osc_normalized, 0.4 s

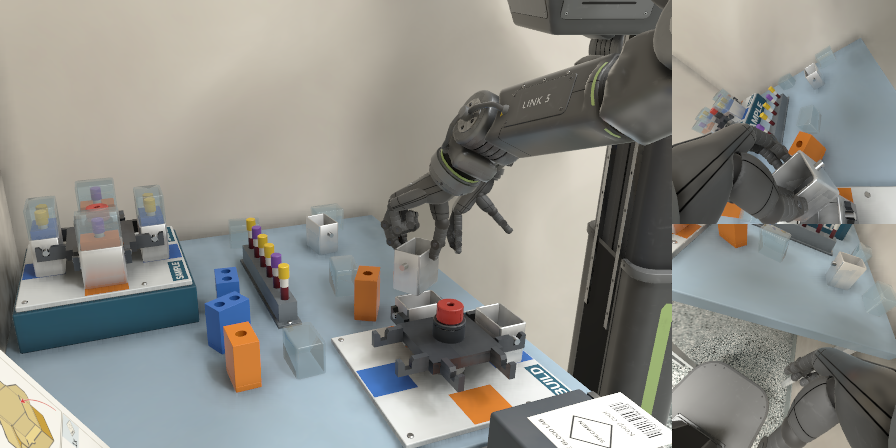R 118 -128 838, -39 22 -90, 92 1 -39, 81, tips 13 -10 103, 18 89 104, 3 90 105, -11 90 102, -24 88 86. L 281 184 955, 0 0 -100, -81 58 0, 34, tips 13 -15 105, 20 -62 105, 6 -62 105, -9 -36 47, -19 -35 43. Base. Camera 383 956 1287, 1 -93 -36, -100 -1 0

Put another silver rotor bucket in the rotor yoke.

[-0.002, 0.002, 0.001, 0.000, 0.000, 0.000, -1.00, 0.000, 0.000, 0.000, 0.000, 0.000, 0.000, 0.000, 0.000, 0.000, 0.000, 0.000, 0.000, 0.000, 0.000, 0.000, 0.071, 0.225, 0.006, -0.002, 0.006, 0.456, 0.51, 0.000, 0.000, 0.000, 0.000, 0.000, 0.000, 0.000, 0.000, 0.000, 0.000, 0.000, 0.000, 0.000, 0.000, 0.000, 0.000, 0.000, 0.000]
